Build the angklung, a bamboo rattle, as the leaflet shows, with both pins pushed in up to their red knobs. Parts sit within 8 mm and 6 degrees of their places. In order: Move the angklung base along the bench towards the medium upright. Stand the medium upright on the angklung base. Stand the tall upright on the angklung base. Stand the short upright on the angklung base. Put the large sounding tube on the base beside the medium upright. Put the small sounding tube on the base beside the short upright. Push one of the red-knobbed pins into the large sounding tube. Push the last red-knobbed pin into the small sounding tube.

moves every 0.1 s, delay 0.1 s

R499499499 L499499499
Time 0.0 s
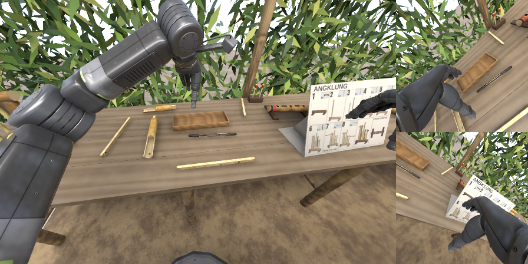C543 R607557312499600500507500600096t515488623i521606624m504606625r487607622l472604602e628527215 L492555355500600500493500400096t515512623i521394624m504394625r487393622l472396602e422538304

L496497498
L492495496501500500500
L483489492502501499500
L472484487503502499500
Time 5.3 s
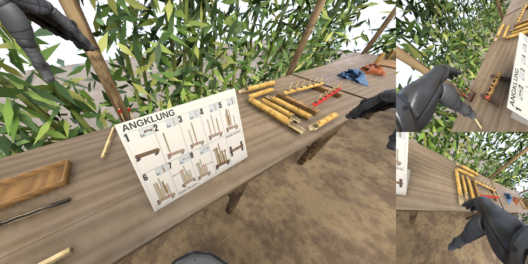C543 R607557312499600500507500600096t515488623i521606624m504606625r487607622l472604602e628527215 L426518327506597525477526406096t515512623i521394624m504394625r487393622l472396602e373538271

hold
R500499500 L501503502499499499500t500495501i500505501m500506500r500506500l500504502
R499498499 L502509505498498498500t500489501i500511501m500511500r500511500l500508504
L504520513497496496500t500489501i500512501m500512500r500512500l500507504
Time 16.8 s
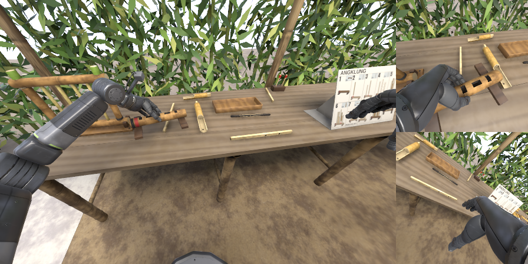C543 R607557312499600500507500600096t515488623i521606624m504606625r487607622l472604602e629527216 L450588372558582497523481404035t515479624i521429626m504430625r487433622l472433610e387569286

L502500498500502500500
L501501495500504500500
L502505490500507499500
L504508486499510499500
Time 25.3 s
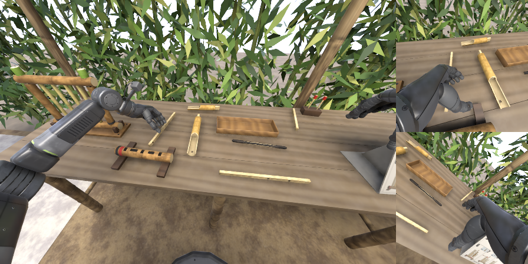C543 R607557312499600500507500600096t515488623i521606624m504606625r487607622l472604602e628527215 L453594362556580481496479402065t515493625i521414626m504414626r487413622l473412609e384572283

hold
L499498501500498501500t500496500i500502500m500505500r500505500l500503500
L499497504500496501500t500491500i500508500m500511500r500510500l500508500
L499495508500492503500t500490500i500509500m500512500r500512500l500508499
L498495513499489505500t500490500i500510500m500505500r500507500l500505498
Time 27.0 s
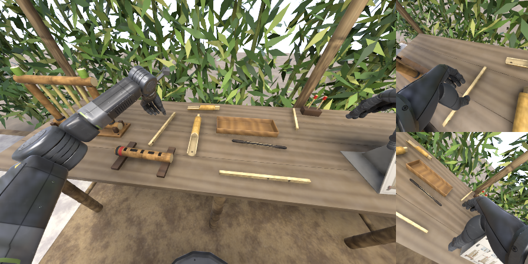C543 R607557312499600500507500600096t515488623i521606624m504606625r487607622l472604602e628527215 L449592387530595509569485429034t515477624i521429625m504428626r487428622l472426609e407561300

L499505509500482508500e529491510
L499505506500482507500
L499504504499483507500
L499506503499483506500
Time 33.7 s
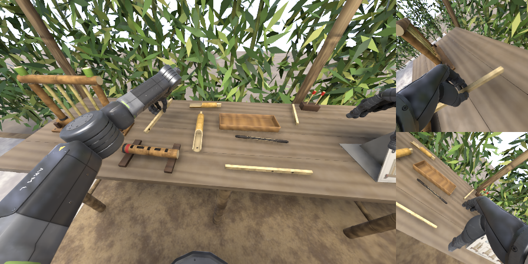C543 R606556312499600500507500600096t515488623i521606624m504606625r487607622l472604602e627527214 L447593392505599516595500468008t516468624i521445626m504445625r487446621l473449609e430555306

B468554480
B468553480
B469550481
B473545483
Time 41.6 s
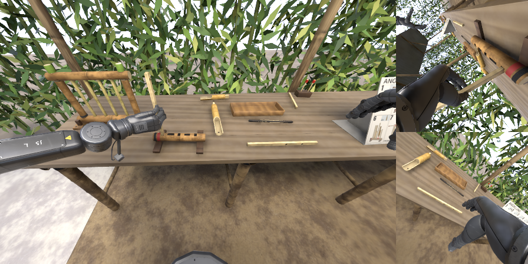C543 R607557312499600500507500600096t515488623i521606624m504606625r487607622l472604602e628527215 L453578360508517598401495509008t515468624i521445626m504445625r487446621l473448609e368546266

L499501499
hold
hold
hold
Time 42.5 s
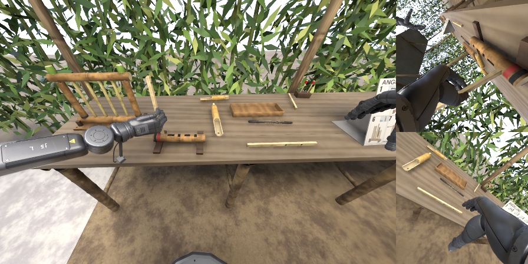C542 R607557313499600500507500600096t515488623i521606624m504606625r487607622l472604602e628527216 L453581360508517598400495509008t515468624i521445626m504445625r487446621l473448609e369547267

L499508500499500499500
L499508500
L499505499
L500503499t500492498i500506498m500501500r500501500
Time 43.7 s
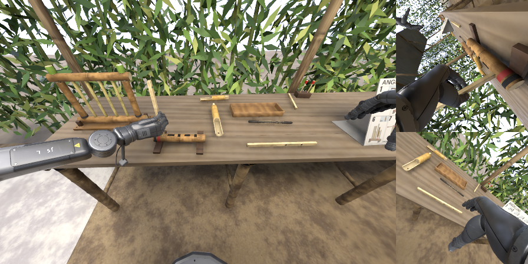C542 R607557313499600500507500600096t515488623i521606624m504606625r487607622l472604602e628527216 L453585360507517598400496508016t516472625i521440626m504440625r487441621l473443609e369550268

Lt500504500l500490500
Ll500494500
Lt500499500
Ll500498500
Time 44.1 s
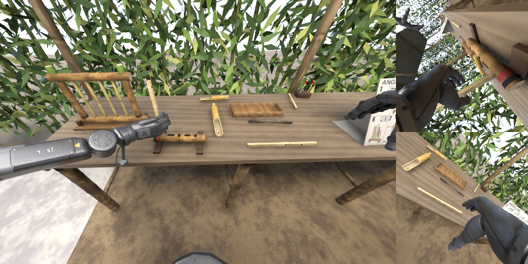C542 R607557313499600500507500600096t515488623i521606624m504606625r487607622l472604602e628527216 L453585360507517598400496508035t515479625i521429625m504429625r487428621l472428609e369550268

hold
hold
hold
hold
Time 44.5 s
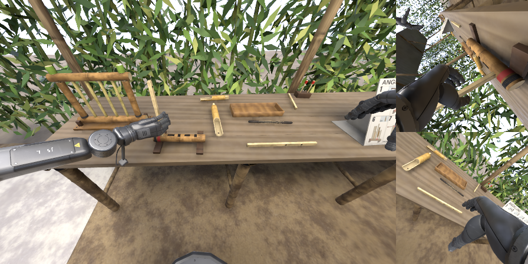C542 R607557313499600500507500600096t515488623i521606624m504606625r487607622l472604602e628527216 L453585360507517598400496508034t515478625i521428625m504428625r487428621l472426609e369550268

hold
L499498496
L499497493
L499495487
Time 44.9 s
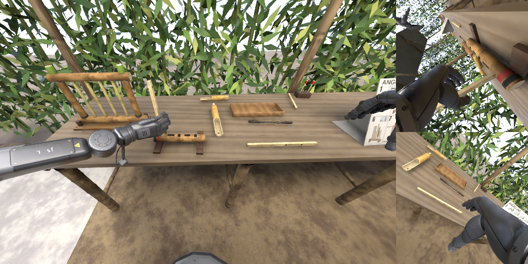C542 R607557313499600500507500600096t515488623i521606624m504606625r487607622l472604602e628527216 L453585360507517598400496508034t515478625i521428625m504428625r487428621l472426609e369549267

L499494482
L498493479
L498494479
L498495484
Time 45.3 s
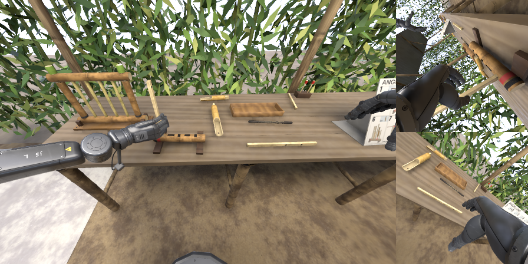C542 R607557313499600500507500600096t515488623i521606624m504606625r487607622l472604602e628527216 L453583354507517598400496508034t515478625i521428625m504428625r487428621l472426609e366548263

L499497490
hold
L500499498
hold
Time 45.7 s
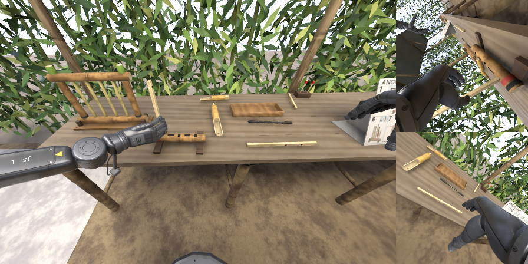C542 R607557313499600500507500600096t515488623i521606624m504606625r487607622l472604602e628527216 L452582349507517598400496508034t515478625i521428625m504428625r487428621l472426609e365547260

hold
hold
B500499501
B499494504
B498487508
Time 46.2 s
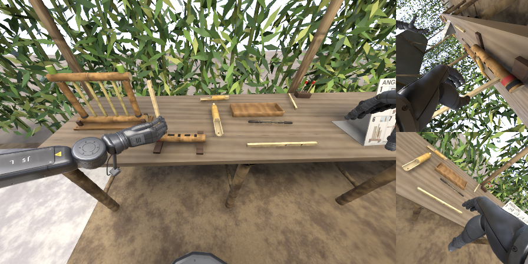C542 R607557313499600500507500600096t515488623i521606624m504606625r487607622l472604602e628527216 L452582349507517598400496508034t515478625i521428625m504428625r487428621l472426609e365547260

B498480513
B497474517
B497468521
B496462525
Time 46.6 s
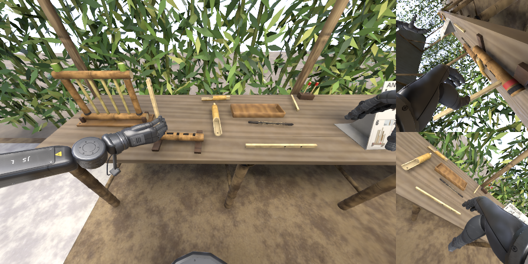C542 R607557313499600500507500600096t515488623i521606624m504606625r487607622l472604602e627528215 L453582349507517598400496508034t515478625i521428625m504428625r487428621l472426609e364547262

B496457529
B495452532
B495448534
B494443537
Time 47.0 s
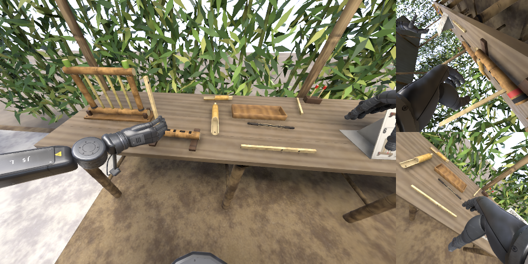C542 R607557313499600500507500600096t515488623i521606624m504606625r487607622l472604602e626527215 L452582349507517598400496508034t515478625i521428625m504428625r487428621l472426609e363547262

B494439541
B495437542
B495434544
B494432545
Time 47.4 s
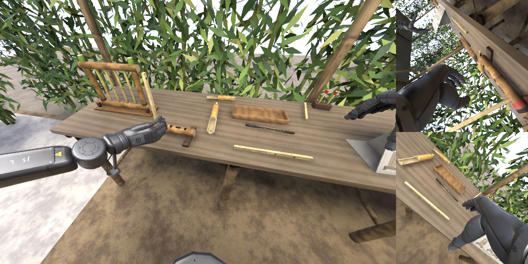C542 R607557313499600500507500600096t515488623i521606624m504606625r487607622l472604602e625527215 L452582349507517598400496508034t515478625i521428625m504428625r487428621l472426609e362547263

B494431546
B494432545
B494431546
B494432545
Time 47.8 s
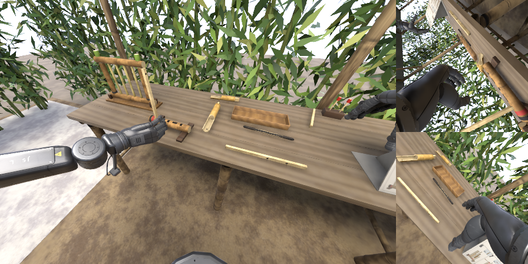C542 R607557313499600500507500600096t515488623i521606624m504606625r487607622l472604602e624527214 L452582349507517598400496508034t515478625i521428625m504428625r487428621l472426609e362547263

B495433544
B495435543
B495439541
B494442539
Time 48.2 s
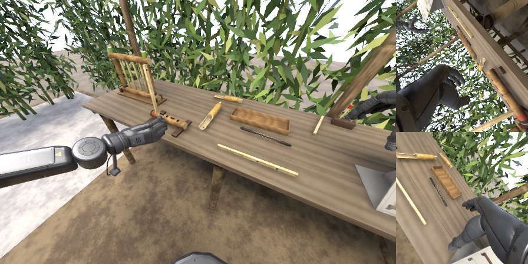C542 R607557313499600500507500600096t515488623i521606624m504606625r487607622l472604602e624527214 L452582349507517598400496508034t515478625i521428625m504428625r487428621l472426609e362547263

B494446536
B495449533
B496454530
B496460527
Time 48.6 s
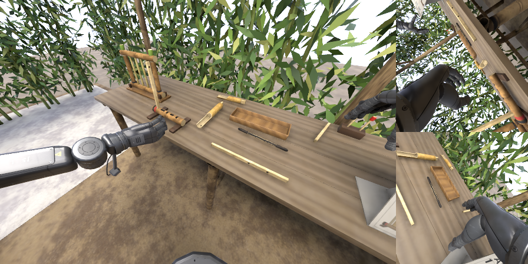C542 R607557313499600500507500600096t515488623i521606624m504606625r487607622l472604602e625527215 L452582349507517598400496508034t515478625i521428625m504428625r487428621l472426609e363547262

B496465523
B497471519
B498478515
B498485511
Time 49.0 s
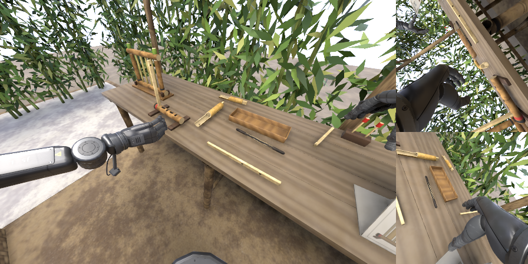C542 R606557313499600500507500600096t515488623i521606624m504606625r487607622l472604602e626527215 L452582349507517598400496508034t515478625i521428625m504428625r487428621l472426609e363547261

B499491506
hold
hold
hold
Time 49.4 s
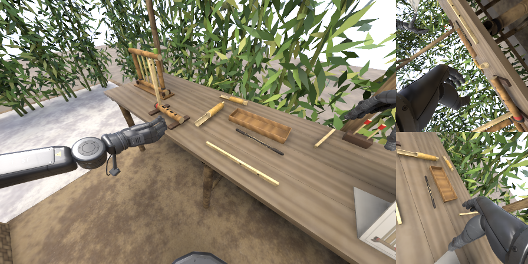C542 R606557313499600500507500600096t515488623i521606624m504606625r487607622l472604602e628527216 L452582349507517598400496508034t515478625i521428625m504428625r487428621l472426609e364547260

hold
hold
L504500499499499499500
L509501499497497498500
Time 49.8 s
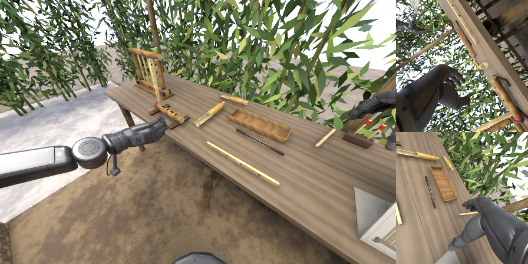C542 R607557313499600500507500600096t515488623i521606624m504606625r487607622l472604602e628527216 L452582349507518598400496508034t515478625i521428625m504428625r487428621l472426609e365547260

L518503498494494497500
L526505497490492496500
L535507496487490495500
L539507496486488495500e539477545
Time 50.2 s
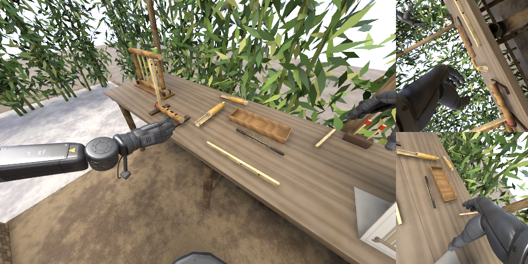C542 R607557313499600500507500600096t515488623i521606624m504606625r487607622l472604602e628527216 L461584348500528596400501499034t515478625i521428625m504428625r487428621l472426609e370543268

L541508496486487494500e544477545
L541508496486487494500
L540507496486488494500
L541505496486487493500
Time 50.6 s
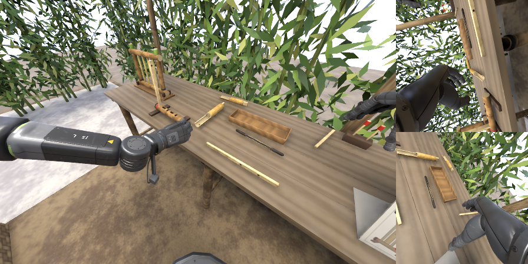C542 R607558313499600500507500600096t515488623i521606624m504606625r487607622l472604602e628528216 L477589347486547587402507480034t515478625i521428625m504428625r487428621l472426609e387535286

L542503496486487493500e551489528
L542503496486487493500e554490524
L542501496487487493500
L541502496486487493500
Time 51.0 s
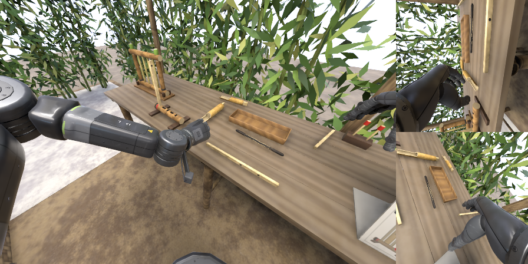C542 R607558313499600500507500600096t515488623i521606624m504606625r487607622l472604602e628527216 L494592345476565572409510461034t515478625i521428625m504428625r487428621l472426609e407530297

L539501497486487493500
L537503496486487493500
L535503495486488493500e540503507
L533504495486488493500
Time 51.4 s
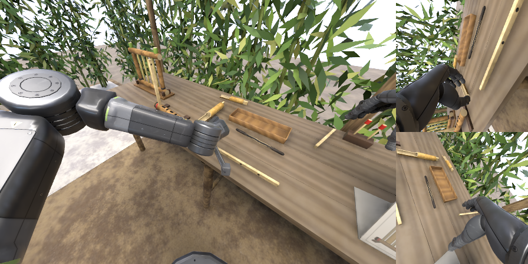C542 R607557313499600500507500600096t515488623i521606624m504606625r487607622l472604602e628527215 L509593343471580553419508442034t515478625i521428625m504428625r487428621l472426609e426531303

L531503495487488493500
L529505495487488493500
L526509496489490494500
L520515497491492495500
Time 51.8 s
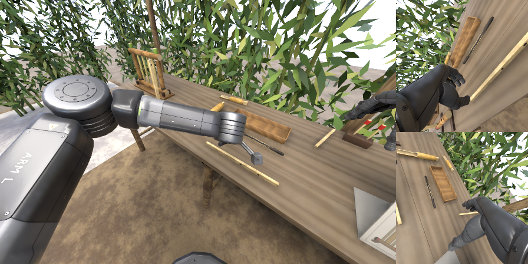C542 R606558313499600500507500600096t515488623i521606624m504606625r487607622l472604602e627527216 L522596340472591531430503428034t515478625i521428625m504428625r487428621l472426609e439534305

L512519498494495497500e516514502
L506521499497497498500e510511501
L502517499
L500511499
